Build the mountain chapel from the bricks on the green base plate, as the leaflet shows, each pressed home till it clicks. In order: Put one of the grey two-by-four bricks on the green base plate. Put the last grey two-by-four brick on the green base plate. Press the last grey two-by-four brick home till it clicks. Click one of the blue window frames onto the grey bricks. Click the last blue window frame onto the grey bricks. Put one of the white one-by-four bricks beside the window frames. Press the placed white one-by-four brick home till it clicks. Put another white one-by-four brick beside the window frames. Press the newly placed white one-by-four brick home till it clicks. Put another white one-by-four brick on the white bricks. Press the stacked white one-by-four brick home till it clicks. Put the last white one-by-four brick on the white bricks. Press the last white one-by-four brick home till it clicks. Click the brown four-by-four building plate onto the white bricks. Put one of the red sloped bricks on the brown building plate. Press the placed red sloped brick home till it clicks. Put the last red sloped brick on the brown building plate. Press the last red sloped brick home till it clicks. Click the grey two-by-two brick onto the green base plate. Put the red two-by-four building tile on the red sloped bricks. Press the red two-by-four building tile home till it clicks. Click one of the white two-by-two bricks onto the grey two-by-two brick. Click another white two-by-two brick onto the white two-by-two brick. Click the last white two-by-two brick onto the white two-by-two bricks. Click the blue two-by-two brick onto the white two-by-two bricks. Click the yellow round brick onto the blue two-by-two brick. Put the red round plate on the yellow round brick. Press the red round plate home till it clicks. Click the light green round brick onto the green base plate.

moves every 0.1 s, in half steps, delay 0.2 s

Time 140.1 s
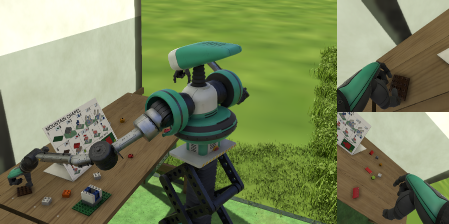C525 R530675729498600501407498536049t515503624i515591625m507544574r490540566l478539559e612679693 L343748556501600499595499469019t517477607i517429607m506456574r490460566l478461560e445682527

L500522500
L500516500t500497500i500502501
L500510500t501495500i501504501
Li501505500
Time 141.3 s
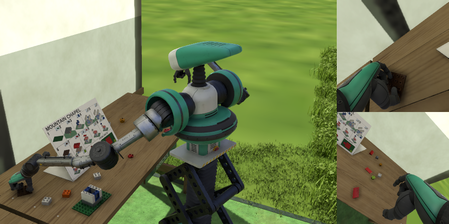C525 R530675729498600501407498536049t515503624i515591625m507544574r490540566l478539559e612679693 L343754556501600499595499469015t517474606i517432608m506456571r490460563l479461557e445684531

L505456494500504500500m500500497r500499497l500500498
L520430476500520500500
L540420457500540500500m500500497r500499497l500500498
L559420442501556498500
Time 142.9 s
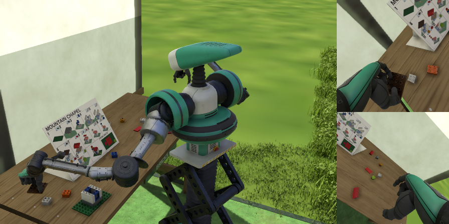C525 R530675729498600501407498536049t515503624i515591625m507544574r490540566l478539559e612679693 L374724524501600500570499429016t517474607i518433608m506455562r490458556l478458551e471680498

B501499500
B503491500
B508478500
B513464500
L506490510497500501500 B518453500
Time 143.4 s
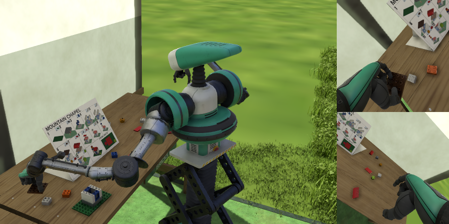C525 R530674730499600501407498536049t515503624i515591625m507544574r490540566l478539559e613679694 L374725525501600500570499429016t517474607i518433608m506455562r490458556l478458551e471680499

B521444500
L502496505 B522440500
B522440500
B521445500
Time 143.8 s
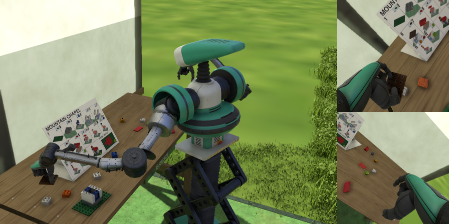C525 R536675744499600501407498536049t515503624i515591625m507544574r490540566l478539559e620679712 L381724539501600500570499429016t517474607i518433608m506455562r490458556l478458551e479680517

B518452500
B514462500
B509474500
B505488500
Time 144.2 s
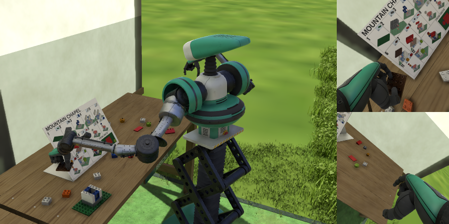C525 R548675771498600500407498536049t515503624i515591625m507544574r490540566l478539559e630679734 L392724566501600499570499429016t517474607i518433608m506455562r490458556l478458551e489680539

hold
hold
hold
hold
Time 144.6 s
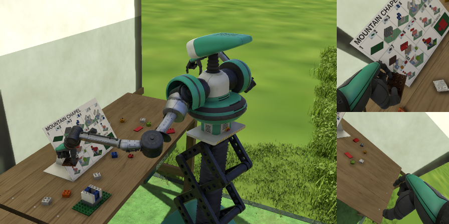C525 R552675778498600500407498536049t515503624i515591625m507544574r490540566l478539559e633679741 L395724573501600499570498429016t517474607i518433608m506455562r490458556l478458551e492680546

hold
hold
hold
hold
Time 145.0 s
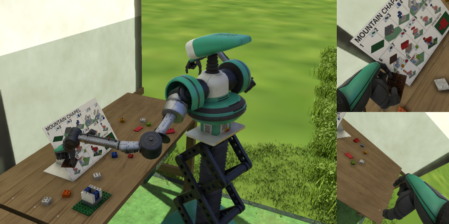C525 R551675776498600501407498536049t515503624i515591625m507544574r490540566l478539559e633679741 L395724571501600499570499429016t517474607i518433608m506455562r490458556l478458551e492680546

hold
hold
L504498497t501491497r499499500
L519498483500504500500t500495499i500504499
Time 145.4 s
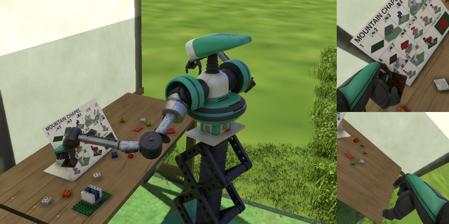C525 R551675776498600501407498536049t515503624i515591625m507544574r490540566l478539559e633679741 L395724572501600499570499429015t517474607i518433608m506455562r490458556l478458551e492680546

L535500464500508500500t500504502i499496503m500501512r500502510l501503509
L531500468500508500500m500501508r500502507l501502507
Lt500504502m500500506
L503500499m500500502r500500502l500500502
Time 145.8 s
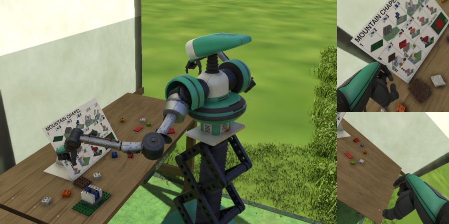C525 R551675777498600501407498536049t515503624i515591625m507544574r490540566l478539559e633679741 L398724568501600499568499427002t518466604i519441605m506456565r490458558l478459552e495681545

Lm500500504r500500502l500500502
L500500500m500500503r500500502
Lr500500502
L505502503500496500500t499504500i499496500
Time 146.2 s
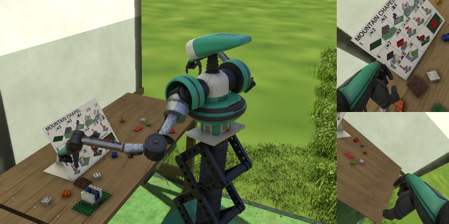C525 R551675777498600501407498536049t515503624i515591625m507544574r490540566l478539559e633679741 L400724566501600499567499426008t518470606i518437608m506457573r490459564l478461559e496681544

L518508513500488500500t499507502i499493500
L528516520500474500500t499506501
L530524521500458500500t500503500
L524532516500444500500
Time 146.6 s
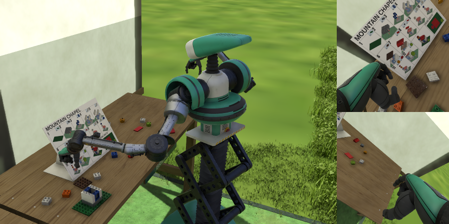C525 R551675777498600501407498536049t515503624i515591625m507544574r490540566l478539559e633679741 L402725567501600499570499428014t517473607i517433608m506456574r490459566l478461559e498682544

L516534512500438500500
L511536510500436500500
L507536508502436501500
L505538504502436501500
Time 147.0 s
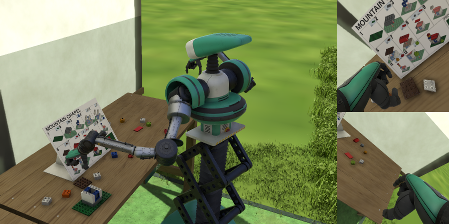C525 R551675777498600501407498536049t515503624i515591625m507544574r490540566l478539559e633679741 L406730570501600499588498452018t517476607i517430608m506456574r490459566l478461559e509687543

L504542502500436500500
L504544502500440500500
L502546501500458500500
L500542500498476499500
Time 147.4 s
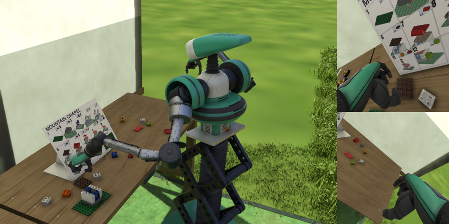C525 R551675777498600501407498536049t515503624i515591625m507544574r490540566l478539559e633679741 L408739572501600500600499501018t517476607i517430608m506456574r490459566l478461559e513694547

L500526500
hold
hold
L500510500
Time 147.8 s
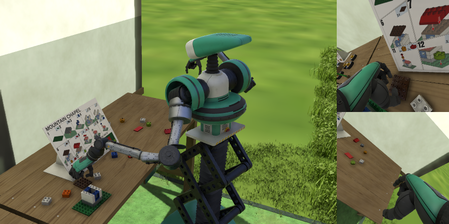C525 R551675777498600501407498536049t515503624i515591625m507544574r490540566l478539559e633679741 L408747572501600499597499522018t517476607i517430608m506456574r490459566l478461559e513699552

L500520500502500501500
L500528500
L500528500
L500522500
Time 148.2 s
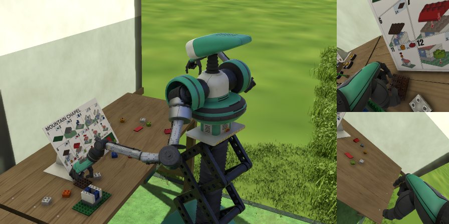C525 R551675777498600501407498536049t515503624i515591625m507544574r490540566l478539559e633679741 L408748572501600499598499522018t517476607i517430608m506456574r490459566l478461559e513699552

L500516500t500497500i500503500
L500510500t500495500i500505500
Li500505500
Lt500500499i500501499
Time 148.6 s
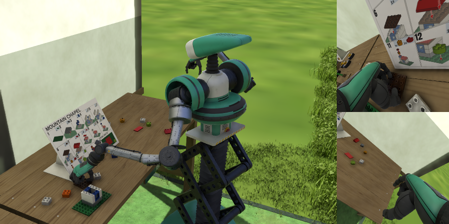C525 R551675777498600501407498536049t515503624i515591625m507544574r490540566l478539559e633679741 L408753572501600500598499522018t517476607i517430608m506456574r490459566l478461559e513700553

Lt500498498i501504498m500500499r500500499l501500499
Lt500494498i501506497m500500497r500500497l501500497
Lt500492498i501507497
Lm500500497r500500497
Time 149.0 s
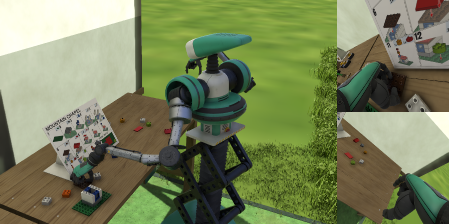C525 R551675777498600501407498536049t515503624i515591625m507544574r490540566l478539559e633679741 L408754572501600500598499522015t517475606i517433608m506456574r490459566l479461559e513701554

Li502509497m500500497r500500497l500500498
Lt501492498m500500497l500500498
L501492498m500500497r500500497l500499498
L504476495
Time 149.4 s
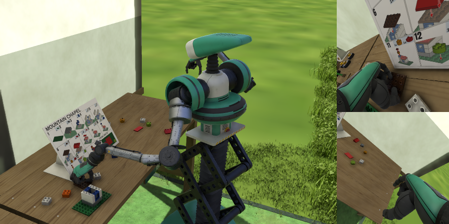C525 R551675777498600501407498536049t515503624i515591625m507544574r490540566l478539559e633679741 L408754572501600500598499522015t517474606i517432608m506456569r490460562l479460556e513701554

L510446483m500500497r500499497l500499498e512482479
L518422471500498500500e517474473
L525402461500496500500m500500497r500499497l500499498e522474473
L530400450500494500500e527476475
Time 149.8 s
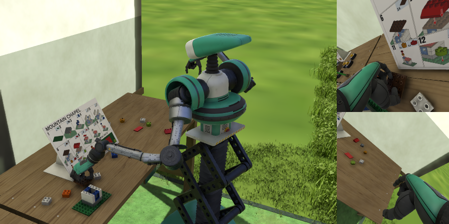C525 R551675777498600501407498536049t515503624i515591625m507544574r490540566l478539559e633679741 L409747570501600500597499522015t517475607i518433608m506456566r490459559l479459553e514699552

L544428426500492500500e547482480
L556464402502492501500t501491496m500499499r500499499l500500499e566486487
L561494392503494499500e572488493
L556508401501494498500
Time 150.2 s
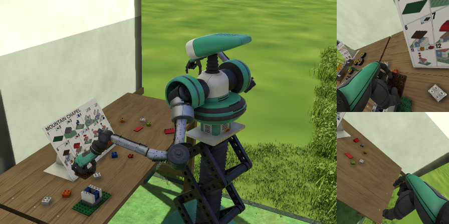C525 R551675777498600501407498536049t515503624i515591625m507544574r490540566l478539559e633679741 L415731560500600500597500526015t517475607i518433608m506456564r490458557l478458552e521694547

L539524432
L519536465
L505528489
L501512498
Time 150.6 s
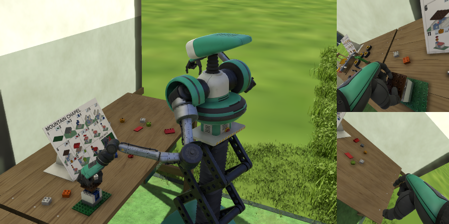C525 R551675777498600501407498536049t515503624i515591625m507544574r490540566l478539559e633679741 L427733540501600501595499530015t518474607i518433608m506455563r490458556l478459551e533693546

hold
hold
L499502502
L497504501500498500500
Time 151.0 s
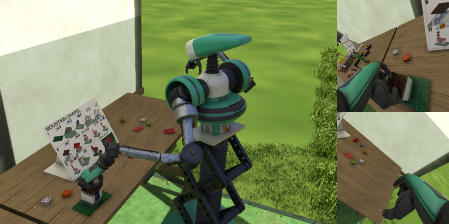C525 R551675777498600501407498536049t515503624i515591625m507544574r490540566l478539559e633679741 L427735540501600501595499530015t518474607i518433608m506455563r490458556l478459551e534693547

L497506501
L500508500
L502514501
L503520499
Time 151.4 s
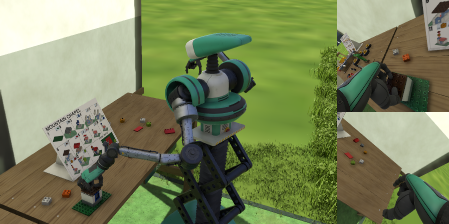C525 R551675777498600501407498536049t515503624i515591625m507544574r490540566l478539559e633679741 L427736540501600501595499531015t518474607i518433608m506455563r490458556l478459551e534694547

L503524499
L501530498
L502536496
L504540497
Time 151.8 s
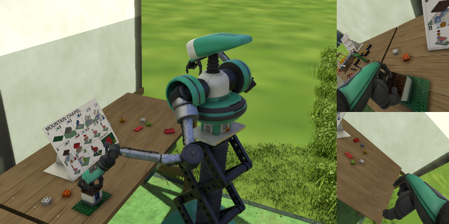C525 R551675777498600501407498536049t515503624i515591625m507544574r490540566l478539559e633679741 L427737540500600501595500531016t518474606i518432608m506455563r490458556l478459551e534694548

L504542495
L504548495
hold
L503548495
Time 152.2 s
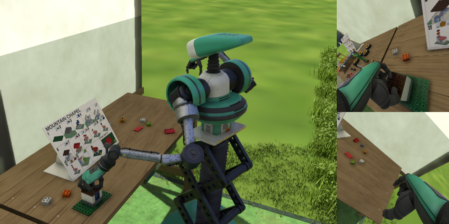C525 R552675777498600500407498536049t515503624i515591625m507544574r490540566l478539559e633679741 L427738540499600501595501530016t518474605i518432607m506455563r490458556l478459551e534695548

Lt500496501r499499500
hold
L506542496
L505530498
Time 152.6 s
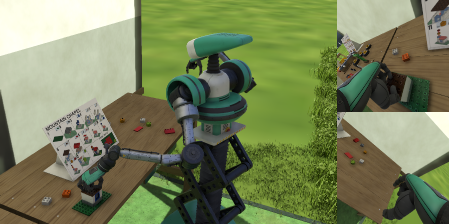C525 R552675777498600500407498536049t515503624i515591625m507544574r490540566l478539559e633679741 L426738540498600501595501530011t517471602i518433606m506455563r490457556l478459551e534695548

L503518499i500507498
L502506501t500500503i500505500m500500502r500501502l501500501
L502498501t500505504i499499501m500501507r501504504l501501503
L504496502t500508504i499496501m500501509r500502508l501502507
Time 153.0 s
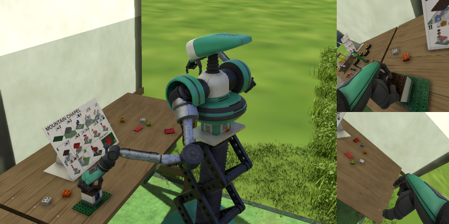C525 R551675777498600501407498536049t515503624i515591625m507544574r490540566l478539559e633679741 L426738540499600501595500531009t517468603i518434606m506455563r490457556l478459551e534695548

L503496499t500509504i499494501m500500506r500501507
L502488501t500507502i499496500m500500505
L500480509500502500500t500505501i500499500r500500502l500500502
L501482545500510500500t500501499
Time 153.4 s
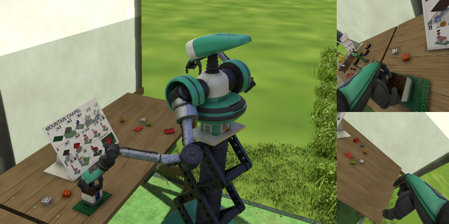C525 R551675777498600501407498536049t515503624i515591625m507544574r490540566l478539559e633679741 L427737540501600501595499531018t517476607i517430608m506456572r490460564l479461558e534694548

L503492581500520500500t500502499i500497500r500500501l500500501e505496498
L505498614500534500500t499507501i499492501
L508500628500542500500t498512509i498487509
L511500634500550500500t499514514i499487515
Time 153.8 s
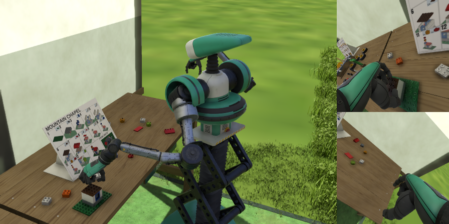C525 R551675777498600501407498536049t515503624i515591625m507544574r490540566l478539559e633679741 L427735551501600501598499522022t517479607i517428608m506457574r490460566l478461559e534694547

L513500635500554500500t499511514
L516500634500558500500i500496507
L518500633502560501500i500498502
L521500632503564499500
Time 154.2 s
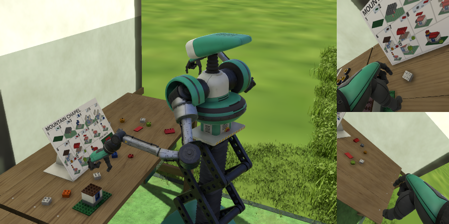C525 R551675777498600501407498536049t515503624i515591625m507544574r490540566l478539559e633679741 L429735575501600500600499491044t515494620i515413622m506457574r490460566l478461559e533693546

L523500633501566498500
L525500632500568500500e426480487
L531498630502570501500
L536498628502572501500
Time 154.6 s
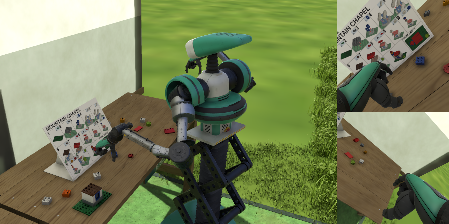C525 R551675777498600501407498536049t515503624i515591625m507544574r490540566l478539559e633679741 L434735605502600499583498444047t515496624i515411624m506457574r490460566l478461559e524691544

L539498627503572499500
L543500627503574499500
L547500624502572501500
L553498616502570501500
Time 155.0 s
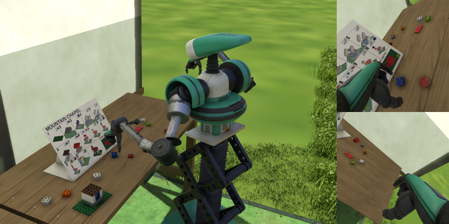C525 R551675777498600501407498536049t515503624i515591625m507544574r490540566l478539559e633679741 L442735632502600499546499411047t515496624i515411624m506456574r490460566l478461559e506687544

L556498609502568501500e398480555
L563498604503568499500e423516572
L572498603503568499500e449554593
L584498602503570499500e465568605
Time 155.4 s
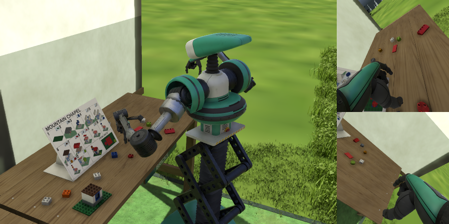C525 R551675777499600501407498536049t515503624i515591625m507544574r490540566l478539559e633679741 L452735652501600499503499400047t515496624i515411624m506456574r490460566l478461559e483681553

L595496599502570501500e473564611
L601498590502566501500
L605498586500564500500
L607498582501560498500
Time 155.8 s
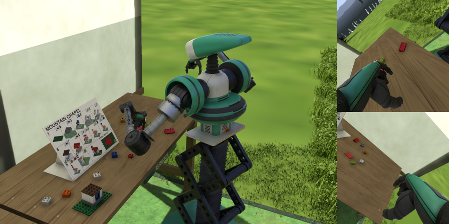C525 R551675777499600501407498536049t515503624i515591625m507544574r490540566l478539559e633679741 L471735675501600499450499413047t515496624i515411624m506456574r490460566l478461559e475693573

L607498582501558498500
L605502581503554499500
L605504581502550501500
L594516572500542500500
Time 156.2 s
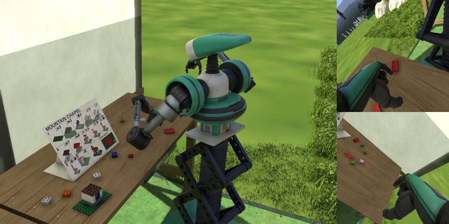C525 R551675777499600501407498536049t515503624i515591625m507544574r490540566l478539559e633679741 L493735692501600498419500442047t515496624i515411624m506456574r490460566l478461559e474701597

L580528560500534500500
L553538538501522498500
L526540519503512499500
L507528503
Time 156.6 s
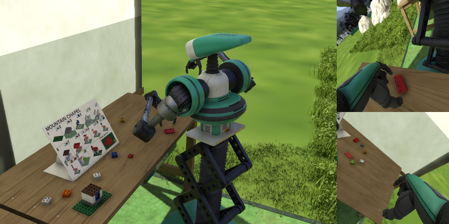C525 R551675777499600501407498536049t515503624i515591625m507544574r490540566l478539559e633679741 L512739706500600498405499467047t515496624i515411624m506456574r490460566l478461559e479704619

L501512498
hold
hold
L499510502
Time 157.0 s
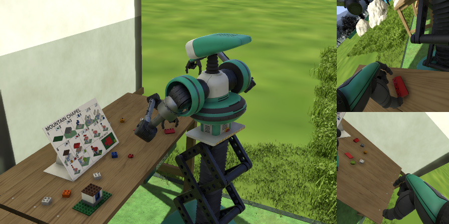C525 R551675777498600501407498536049t515503624i515591625m507544574r490540566l478539559e633679741 L514744707500600499404500470047t515496624i515411624m506456574r490460566l478461559e481705622

L499522502
L500528500
L500526500
L500522500
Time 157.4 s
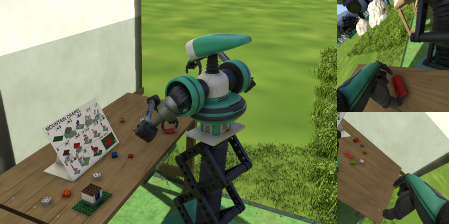C525 R551675777498600501407498536049t515503624i515591625m507544574r490540566l478539559e633679741 L513746707500600499405500470047t515496624i515411624m506456574r490460566l478461559e481705622

L500516500t500499498i500503496
L500510500t500495492i500505492
hold
Lt500497493i500504492
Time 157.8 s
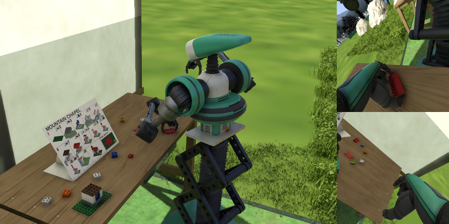C525 R551675777498600501407498536049t515503624i515591625m507544574r490540566l478539559e633679741 L513751708500600499405500470045t515495623i515414622m506456574r490460566l478461559e482706622

Lt500498500i500502501
Lt500494502i500506502m500500498r500500498l501500499
Lt501489502i501510503m500500497r500500497l501500497
Lt501488501i501511500m500500497
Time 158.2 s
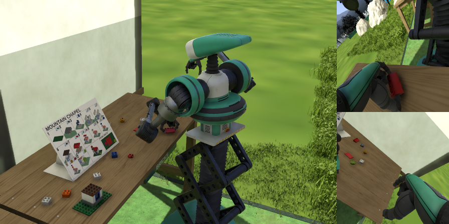C525 R551675777498600501407498536049t515503624i515591625m507544574r490540566l478539559e633679741 L513751708500600499405500470041t515492616i515416616m506456574r490460566l478461559e483706622

Lt501488498i502512497m500500497r500500497l501500497
L500496500m500500497r500500497
L499470497500496500500m500500497l500500498
L492436494500490500500i501510498m500500497r500500497l500500498
